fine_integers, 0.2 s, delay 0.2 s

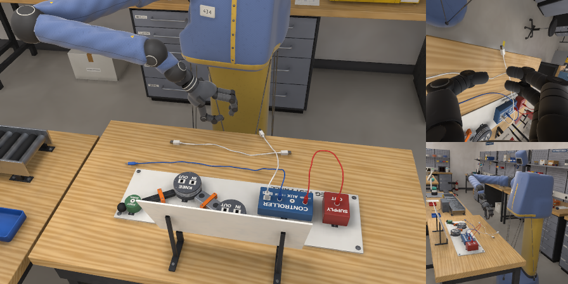R 444 101 127, -19 62 -76, -19 73 65, 31, tips 0 -27 159, 15 26 160, -15 26 160. Base. Camera 1507 420 1028, -69 -25 -68, -30 95 -5
44386,10128,12669,3755,-28153,-10428,3083,0,-2731,15857,1517,2604,15992,-1517,2599,16002,0,0,0

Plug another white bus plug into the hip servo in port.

41790,11922,11750,15138,-26902,-10382,3092,0,-2788,15839,1517,2683,15983,-1517,2582,15996,7,-23,-1
